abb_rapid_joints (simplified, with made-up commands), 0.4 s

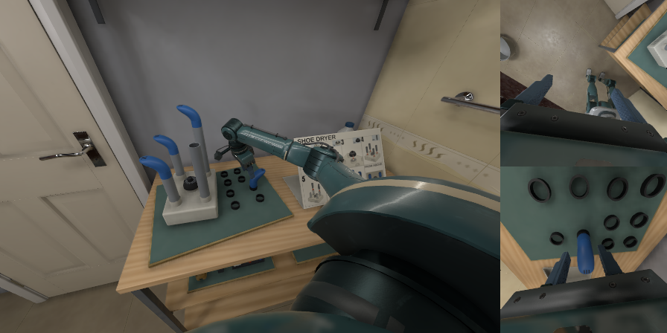R joints 62 49 -56 77 55 -106 119, 522 -417 121, -5 -27 -96, 98 -19 0, 52. L joints -22 143 40 74 136 -106 19, 435 323 496, 0 0 -100, 0 -100 0, 110. Torso joints 466. Base. Head -41 36. Camera 95 -57 548, 61 -53 -58, -66 -75 0
T_ROB_R: MoveAbsJ [62.4,48.7,-55.9,76.6,55.3,-105.9,119.1], v10, fine, tool0;
T_ROB_R: g_MoveTo 52.1;
T_ROB_L: MoveAbsJ [-22.4,143.1,39.8,73.5,135.9,-105.6,19.5], v10, fine, tool0;
T_ROB_L: g_MoveTo 110.0;
Set_torso [465.7];
Set_base [0.0,0.0,0.0];
Set_head [-41.0,35.7];

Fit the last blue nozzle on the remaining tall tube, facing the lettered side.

T_ROB_R: MoveAbsJ [57.1,49.0,-56.2,73.9,53.7,-98.7,117.5], v150, fine, tool0;
